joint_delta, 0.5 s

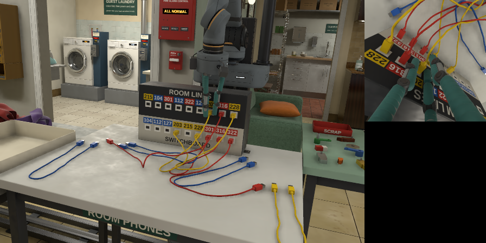R joints -25 27 20 138 -14 35 93, 409 46 154, -15 -4 -99, 97 -18 -14, 26. Torso joints 853. Base. Camera 1434 292 396, -92 -30 -26, -32 94 5

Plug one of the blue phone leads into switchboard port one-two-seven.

R528482480446481585453500 B500500500
